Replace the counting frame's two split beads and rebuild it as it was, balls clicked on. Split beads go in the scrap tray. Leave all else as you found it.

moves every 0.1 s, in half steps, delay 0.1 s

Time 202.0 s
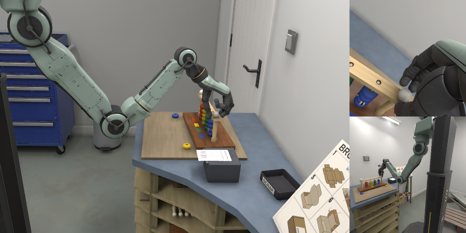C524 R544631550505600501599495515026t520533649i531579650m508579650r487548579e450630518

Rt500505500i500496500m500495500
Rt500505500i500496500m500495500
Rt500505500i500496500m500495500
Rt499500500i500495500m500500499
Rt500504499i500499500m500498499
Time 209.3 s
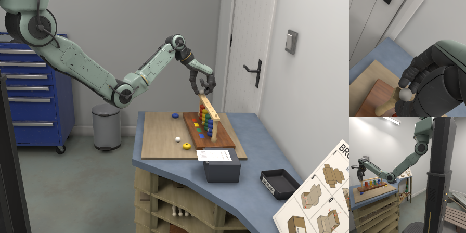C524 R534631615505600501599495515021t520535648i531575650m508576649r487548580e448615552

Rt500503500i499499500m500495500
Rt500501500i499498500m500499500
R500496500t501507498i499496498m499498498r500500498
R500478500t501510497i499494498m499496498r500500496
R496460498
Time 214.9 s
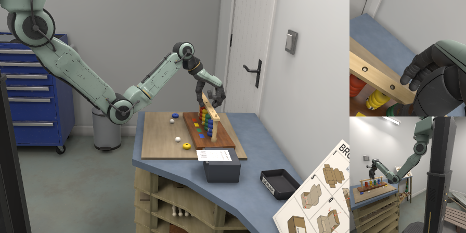C524 R539634583500600500599500515035t520529649i531583650m508583650r487548579e450624535

R500500500
Rt500501500i500499500m500498500
Rt500504500i500495500m500495500
R500502500t500508500i500492500m500492500
Rt500510500i500490500m500490500
Rt500510500i500495500m500495500
Rt500502499i500499499m500499499
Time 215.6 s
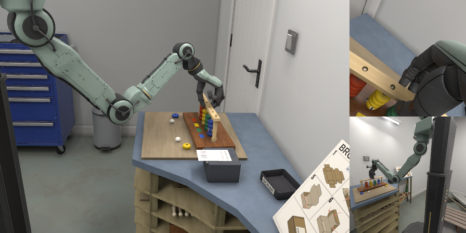C524 R540634583500600500599500515022t520534649i531576650m509576650r487548579e450624534

Rt501511496i499495498m499495497r500500498
Rt502519494i498491497m499491496r500500496
R500496500t502522493i498489497m499489496
R500478500t502522493i498489497r500500496
R500460500m499489495r500500497
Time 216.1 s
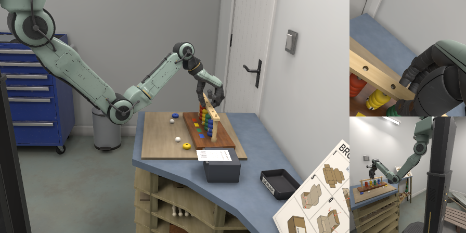C524 R539633583500600500599500515020t520536648i531575650m508575650r487548576e450624534

R500454500r500500497
R500458500i499488496r500501497
R500476500
R500492500m500489496r500501497
R498500498498500500500
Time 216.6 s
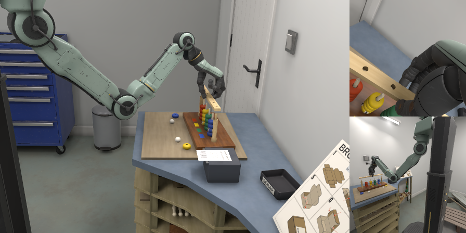C524 R540624583500600501599500515020t520536648i531575650m507575649r487549571e454620537

Ri498489497r500501497
R500500500
R498498500
R482494496r500502499
R460494489
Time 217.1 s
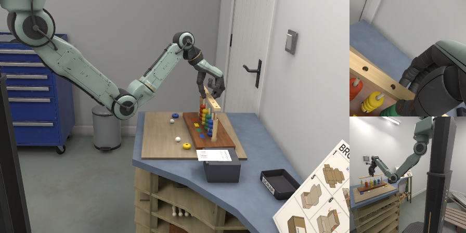C524 R539624583500600500599500515020t520536648i531575650m508575650r487550568e454620537

R438510483
R420530480
R411544478
R413550478
R415554478
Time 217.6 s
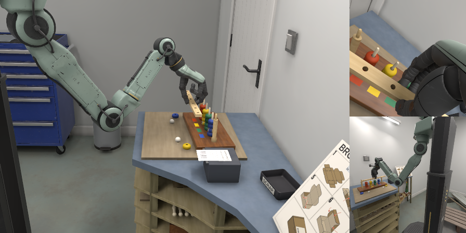C524 R519630578501600500599499515020t520536648i531575650m508575650r487552567e441631532

R415556478
R417560478
R420562480500500502500
R424564482
R432564484
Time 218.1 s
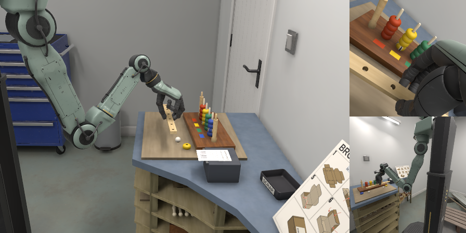C524 R496647572501600500599499515020t520536648i531575650m508575650r487552567e419643519

R456564489
R480558494
R494546498
R498534500
R500516500
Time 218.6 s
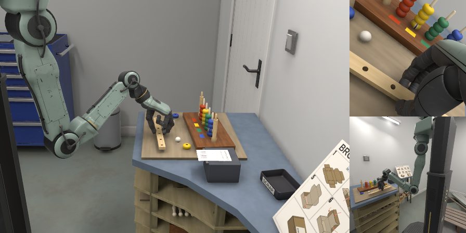C524 R488662569500600500599500515020t520536648i531575650m508575650r487552567e405647508

hold
hold
R500500500t501516495i499491497m500492497
R500502500t500506499i500497499m500497499
Rt500499500i500501500m500501500
hold
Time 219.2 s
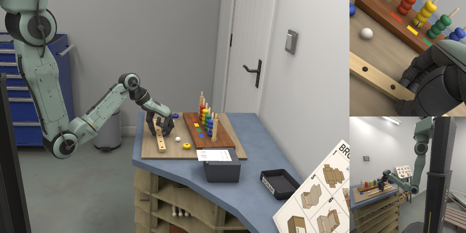C524 R488663570500600500599500515020t519536648i531575650m508575650r487552567e404647508

Rt500499500i500501500
R500498500t500499500i500501500m500501500
R502478500500498500500t500497500i500503500m500503500
R508454502500492500500t500493500i500507500m500508500r500498504
R524436509500484500500t500492500i500508500m500508500r500497507
R544426517500476500500t500495500r500497508
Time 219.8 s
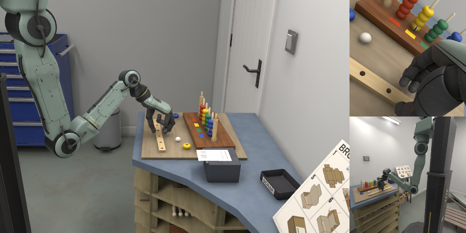C524 R488658570500600500598500518030t519531649i531580650m508580650r487552568e406647509

R561424525500472500500r500498507
R573426526500470500500r500499506
R579430528500470500500
R583436530500470500500
R587444534500470500500
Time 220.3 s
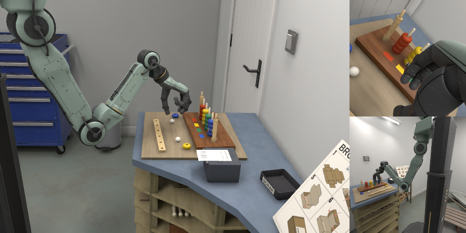C524 R505638576500600500590500543040t519526648i531586650m508586650r487548579e429639523

R589452536500470500500
R593464536502470498500
R593478536502470498500
R579496530502476500500
R559510523502482498500
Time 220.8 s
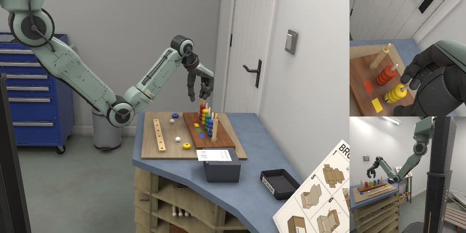C524 R531626586499600499573501568040t519526648i531586650m508586650r487548579e454623531

R530512513
R506506506502498498500
hold
hold
hold
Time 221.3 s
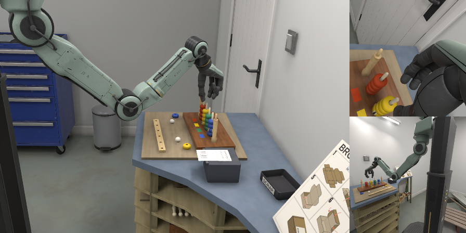C524 R538628589500600500567500574040t519526648i531586650m508586650r487548579e459619531

hold
R500520500
R498540498
R498554498
R500558500
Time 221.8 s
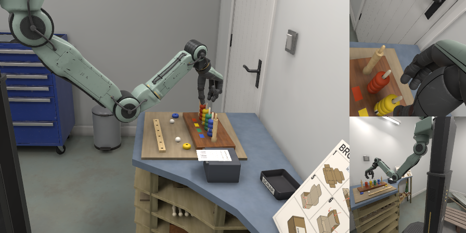C524 R538632589500600500567500574040t519526648i531586650m508586650r487548579e457621531

R500548500
R500534500
R500516500
hold
hold
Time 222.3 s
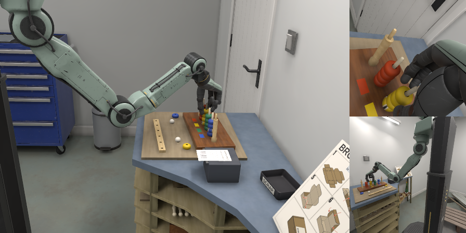C524 R538643589500600500567500574040t519526648i531586650m508586650r487548579e453624529

Rt500502500i500497500m500498500
R500502500t500505500i500494500m500494500
Rt500508500i500491500m500491500
Rt500510500i500494500m500494500
Rt500504500i500494500m500494500
Rt501502499i500497499m500498499
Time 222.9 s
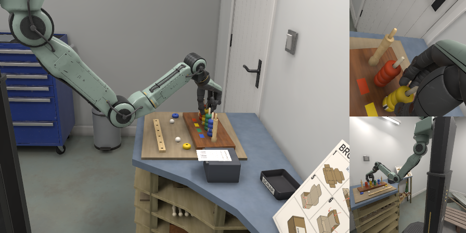C524 R538644589500600500567500574027t519532649i531579650m508579650r487548579e453624529

Rt501507498i499494498m500495498r500501498
R500496500t502514496i499493498m499494497r500500496
R500474500t502516496m499493497
R500448500i499492498m500493497r500500497
R500434500r500500497
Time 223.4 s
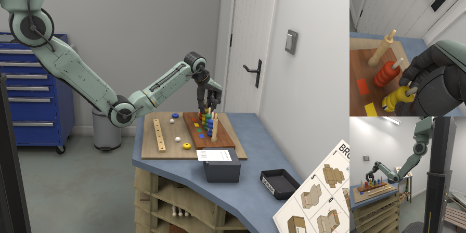C524 R538641589500600500567500574025t520533648i531577650m508577650r487548576e454624529

R496432498r500500497
R480448492r500501497
R460464489r500501497
R436492481
R421514476r500501497
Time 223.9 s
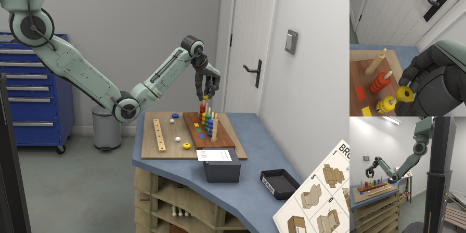C524 R535627588500600500567500574025t520533648i531577650m508577650r487549572e456621531

R417536476
R419550478
R428564480m499493498r500502498
R440572481
R452580485500500502500
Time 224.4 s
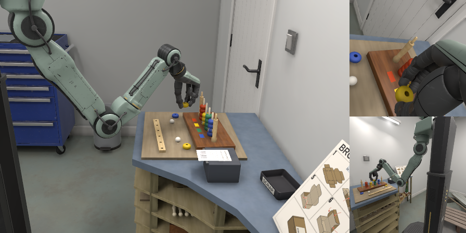C524 R512636582501600500567499574025t520533648i531577650m508577650r487551568e438635524

R462588491
R478584494
R490576496
R496556498
R498534500
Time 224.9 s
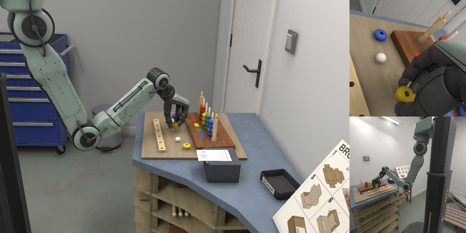C524 R504659579500600500567500574025t520533648i531577650m508577650r487552567e422643515

R500514500
hold
hold
R500500500t501511497i499493498m500495498
R500502500t500504499i499498499m500498499
Rt500499500i500501500m500501500
